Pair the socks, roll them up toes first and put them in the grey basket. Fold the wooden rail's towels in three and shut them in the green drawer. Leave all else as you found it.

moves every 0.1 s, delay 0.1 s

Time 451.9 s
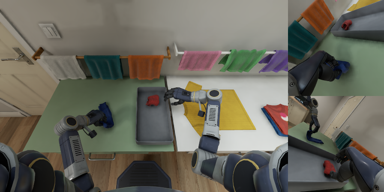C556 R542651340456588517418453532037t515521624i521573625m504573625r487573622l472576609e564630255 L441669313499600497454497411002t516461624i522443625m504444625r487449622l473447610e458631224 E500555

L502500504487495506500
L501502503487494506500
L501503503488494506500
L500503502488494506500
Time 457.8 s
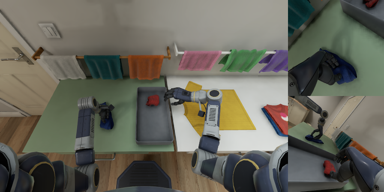C556 R542651340456588517418453532037t515521624i521573625m504573625r487573622l472576609e564630255 L441678322498593462495462408026t514474624i521432625m504432626r487432622l472430610e450632242 E500555

L501498498503500500500t501502500i500499500m500499500r500498500l500498500
L501496497506500500500t501504500i500496500m500496500r500496500l500496500
L502493496510499500500
L502491495513499499500t500504500i500496500m500497500r500497500l500497500
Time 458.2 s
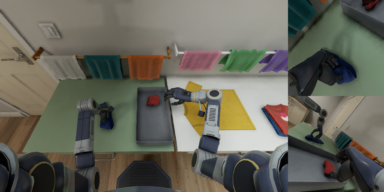C556 R542651340456588517418453532037t515521624i521573625m504573625r487573622l472576609e564630255 L442677322498596470495470405032t515477624i521429625m504429626r487429622l472427610e451632237 E500555

L502492493514500499500t500504500i500497500m500497500r500497500l500496500
L502493491515500499500t500504500i500497500m500497500r500497500
L501495491515499499500t500504500i500496500m500495500r500496500l501495500
L501497490515499499500t500503500
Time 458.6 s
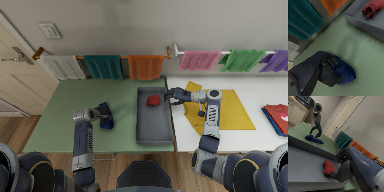C556 R542651340456588517418453532037t515521624i521573625m504573625r487573622l472576609e564630255 L443674320499600492496492400041t515481624i521425625m504425626r487425622l472423610e456631223 E500555

L500499488514500499500t500505500i500495500m500495500r500495500l500495500
L500500485513500499500l500497500
L499501484513500499500t500506500i500495500m500495500r500495500l500495500
L499501484514500500500t500503500m500497500l500497500
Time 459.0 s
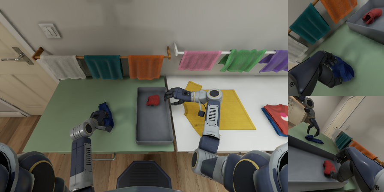C556 R542651340456588517418453532037t515521624i521573625m504573625r487573622l472576609e564630255 L443674316501599511496511401050t515485624i521421625m504421626r487420622l472418610e461627212 E500555

L499501487514500500500t500504500i500496500m500496500r500495500l500496500
L500502490514500499500t500503500r500497500
L500506493513500499500
L500509495513500499500
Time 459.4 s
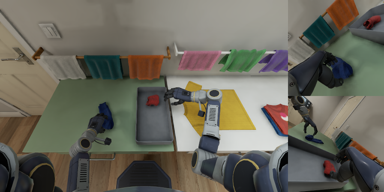C556 R542651340456588517418453532037t515521624i521573625m504573625r487573622l472576609e564630256 L443675312501594534496534406059t515490624i521416625m504416626r487416622l472413610e460620197 E500555

L500508496511500499500t500501500i500499500m500499500r500499500e469492486
L499506497509500499500e479495493
L499506498506499500500e488498497
L499508496504499500500e506500500
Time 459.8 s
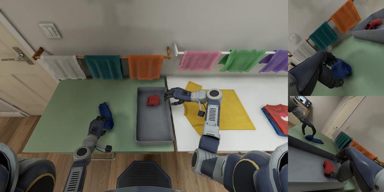C556 R542651340456588517418453532037t515521624i521573625m504573625r487573622l472576609e564630256 L443678311502589546497546411060t515491624i522416625m504415626r487415622l472413610e450618193 E500555

L500507496505500500500e525503504
L500503499507500500500t500497500i499501500m500501500r500502500l500501500
L501503500508500500500t501493500i499504500m500502499
L500502500507500500500t500499500i500501500m500501500r500504500l500504499
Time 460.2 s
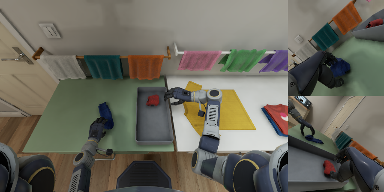C556 R542651340456588517418453532037t515521624i521573625m504573625r487573622l472576609e564630256 L443680310502585553497553415059t515490624i521416625m504416626r487416622l472414610e458619195 E500555

L499502501505500500500t500493500i500504500m500503500
L499502501503501500500t500499500i500502500m500502500l500500499
L500501501503501500500t500497500i500504500m500505500r500504500l500503500
L500501502t500497500m500502500r500506500l500506500
